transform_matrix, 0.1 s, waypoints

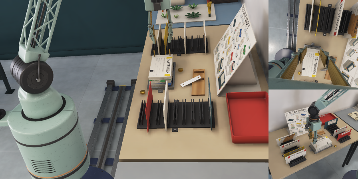R 480 -497 162, 0 0 -100, 0 -100 0, 63. Camera -1106 -678 942, 81 19 -56, 13 -98 -13
matrix: 1.000 0.003 0.002 0.480 0.003 -1.000 -0.002 -0.497 0.002 0.002 -1.000 0.162; gripper: 0.063

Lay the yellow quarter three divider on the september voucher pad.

matrix: 1.000 0.011 0.001 0.550 0.011 -1.000 -0.001 -0.498 0.001 0.001 -1.000 0.162; gripper: 0.024
